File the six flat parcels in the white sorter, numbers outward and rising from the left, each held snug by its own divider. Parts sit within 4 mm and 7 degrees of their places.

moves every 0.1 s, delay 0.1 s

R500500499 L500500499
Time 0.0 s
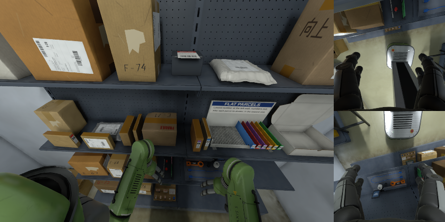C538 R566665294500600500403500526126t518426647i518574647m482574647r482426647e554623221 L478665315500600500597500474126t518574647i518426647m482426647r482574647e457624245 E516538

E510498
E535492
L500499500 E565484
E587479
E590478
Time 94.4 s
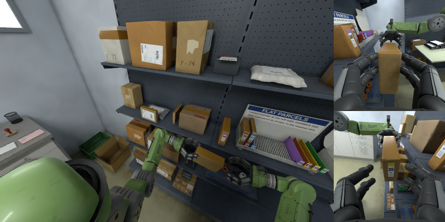C534 R590651333418527551548483586069t518457646i518542647m482542647r482457647e586636247 L550648355588512455453517413047t518531646i518469646m482469646r482531646e476636308 E528534

L501500498500501500500
hold
hold
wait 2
L499499500
R499499499
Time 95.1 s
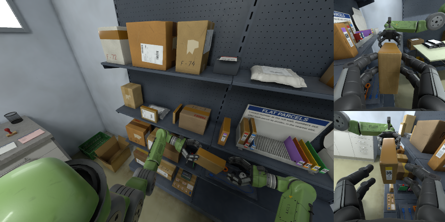C534 R590651333418527551548483586069t518457646i518542647m482542647r482457647e586636247 L550649355588513454452517414047t518531646i518469646m482469646r482531646e477636309 E528534

hold
hold
R493502503t500503500i500497500m500497500r500503500
R486505507t500507500i500491499m500491499r500509499
R480506510t500502500i500497500m500497500r500503500
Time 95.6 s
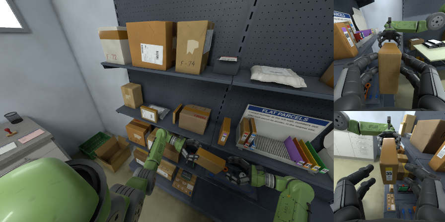C534 R587653336418527550548483586060t518462646i518538646m482537646r482462646e585637248 L550649355588513454452517414047t518531646i518469646m482469646r482531646e477636309 E528534

R479506511500501501500t500499500i500502500m500502500r500499500
R481506510
R486504507
R493501503i500501500m500501500 L499498498
hold
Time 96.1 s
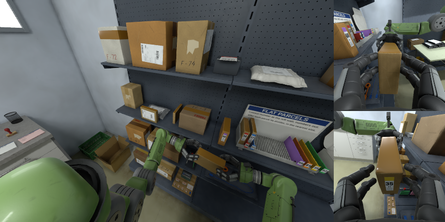C534 R580655340418526551548484586065t518459646i518541646m482541647r482460646e581639248 L550649355588513454452517414047t518531646i518469646m482469646r482531646e477636309 E528534

hold
Rt500503500i500497500m500497500r500503500
Rt500505500i500495500m500495500r500505500
Rt500505500i500495500m500495500r500505500
Rt500505500i500495500m500495500r500505500
Rt500505500i500495500m500495500r500505500
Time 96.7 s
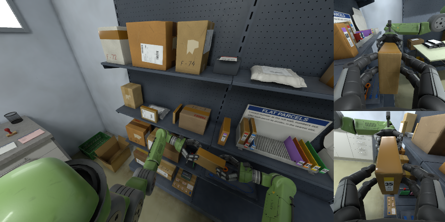C534 R580655340418526551549484586056t518464646i518537646m482536647r482464646e581639248 L550648355588513454452517414047t518531646i518469646m482469646r482531646e477636309 E528534

Rt500505500i500495500m500495500r500505500
Rt500505500i500495500m500495500r500505500
Rt500499500i500499500m500499500r500501500 L499499499500500499500
Rt500503499i500495499m500495499r500505499
Rt500507499i500490498m500489498r500510498
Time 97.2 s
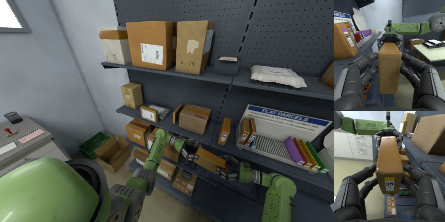C534 R580655340418526551548484586047t518469647i518531646m482532647r482469646e581639248 L550649355588512454453517414047t518531646i518469646m482469646r482531646e477636309 E528534

Rt500511498i500486497m500486497r500514497
Rt500510498
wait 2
L499499499500500500500t500495499i500507499m500506499r500494499
Lt500499500i500500501m500501500r500499500
Lt500501500i500499500m500499500r500501500
Lt500502500i500499500m500499500r500502500
Lt500502500i500498499m500498500r500502500
L500499498t500503500i500497500m500497500r500502500
Lt500507500i500493500m500493500r500507500
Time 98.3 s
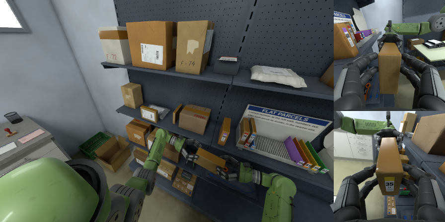C534 R580655340418527551549484586046t518469647i518531646m482531646r482469646e581639248 L550648355588512454453517414052t518534647i518466647m482466646r482534646e477636309 E528534

Lr500506500
hold
hold
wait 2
E492500
E469501
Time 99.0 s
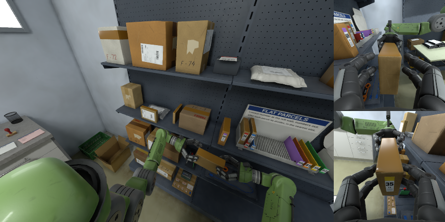C534 R580655340418527551548484586046t518469647i518531646m482531646r482469646e581639248 L550649355588512454453517414065t518540647i518460647m482460646r482540646e477636309 E528534

E436502
E403504
E380505
E373505
E383504
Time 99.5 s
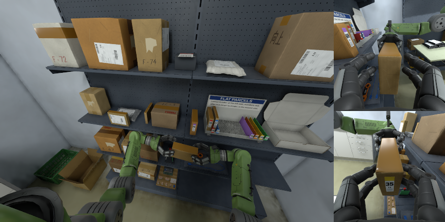C535 R518655363404527506502484599046t518469647i518531646m482531646r482469646e562638283 L485648362599512501499517401065t518540647i518460647m482460646r482540646e442635287 E500535

E410503
E445502
hold
hold
hold
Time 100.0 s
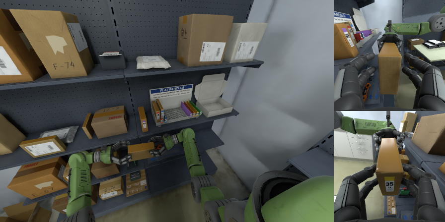C536 R476654360407527476471484594046t518469647i518531646m482531646r482469646e542638298 L444648350594512532530517406065t518540647i518460647m482460646r482540646e427635265 E482536

hold
hold
hold
R510495501 L492498496
R519491504500501500500 L484497493
R524483506500505500500 L478496491
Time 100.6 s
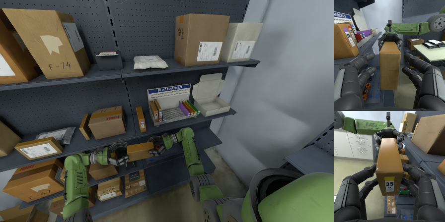C536 R479653361407527476471484594047t518469647i518531646m482531646r482469646e544637299 L440647348594512532530517406065t518540647i518460647m482460646r482540646e425634264 E481536

R524475506499510501500 L476496490
R526467507498514501500 L479496491
R527462509498517501500 L485497493
R528459510499518502500 L493498496
R529460510499518502500e509505489 Le498497502
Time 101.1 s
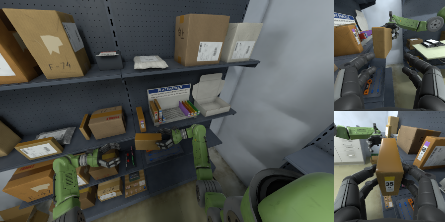C536 R494634368404526504501486599047t518469647i518531646m482531646r482469646e549639292 L430646345594512532530517406065t518540647i518460647m482460646r482540646e420632265 E481536

R529460510498519503500
R529461510498519503500
R528462510499518503500 L500499499
R528464510499518503500
R529466510500518504500
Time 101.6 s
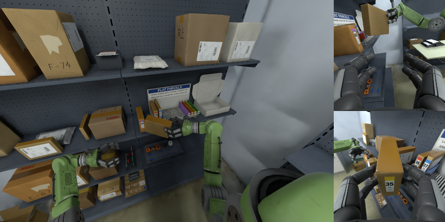C536 R510614375410523537535490593047t518469647i518531646m482531646r482469646e553639288 L430646345594512532530517406065t518540647i518460647m482460646r482540646e420631265 E481536

R529467511500519504500
R527471513500519504500
R525474515501519504500
R522480518501519503500
R518485522500519502500
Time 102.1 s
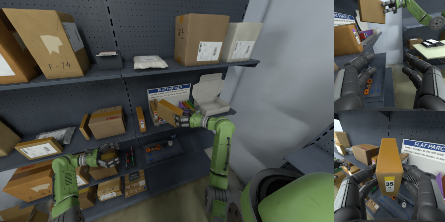C536 R523600385427519566566493575047t518469647i518531646m482531646r482469646e555638287 L430646345594512532530517406065t518540647i518460647m482460646r482540646e420631265 E481536

R511493525499518500500
R505499528498518499500
R497507529496517499500
R489514529494515498500
R479522528491514497500
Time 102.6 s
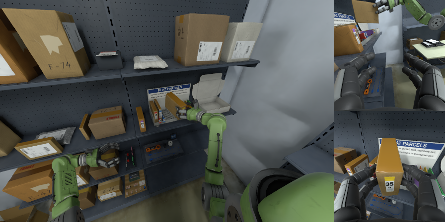C536 R524603400448525581584496555047t518469647i518531646m482532646r482469646e551636290 L430646345594512532530517406065t518540647i518460647m482460646r482540646e420631265 E481536

R472528527490512496500
R469529524489510497500
R471528521490508497500
R477521515492506498500
R484514509495504499500
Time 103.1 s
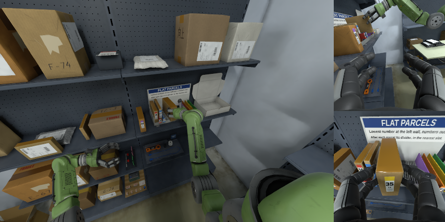C536 R511617413464543583592500540047t518469647i518531646m482532646r482469646e542633297 L430646345594512532530517406065t518540647i518460647m482460646r482540646e420631264 E481536

R491507503498502499500
hold
hold
hold
R496502499502500501500
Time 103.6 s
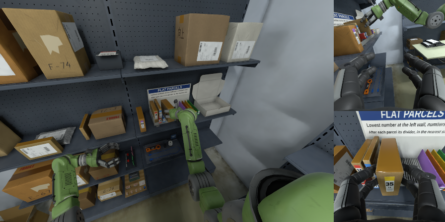C536 R509619414466545582593500538047t518469647i518531646m482531646r482469646e540632298 L430646345594512532530517406065t518540647i518460647m482460646r482540646e420631264 E481536

R491504499503500501500
R491505500
R494504500501500500500
R497506501499500499500
R499506502497500499500t500507498i500490498m500490498r500509498
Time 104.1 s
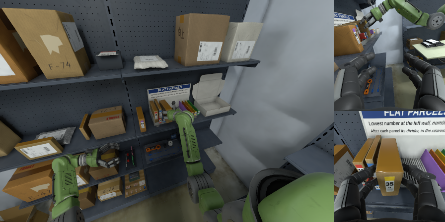C536 R505623415466545583593499538047t518469647i518531646m482531646r482469646e539634297 L430646345594512532530517406065t518540647i518460647m482460646r482540646e420631264 E481536

Rt500502500i500497500m500497500r500503500
R501500499t500499500i500501500m500501500r500499500
R501500498500500500500t500499500i500501500m500501500r500499500
Rt500498500i500501500m500501500r500498500
Rt500498500i500502500m500502500r500498500
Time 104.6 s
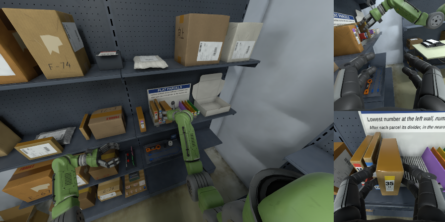C536 R505624416467547582593499538051t518467647i518534647m482534647r482467647e539633298 L430646345594512532530517406065t518540647i518460647m482460646r482540646e420631265 E481536

Rt500495500i500505500m500505500r500495500
Rm500504500
Ri500502500
hold
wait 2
R502500495503500501500
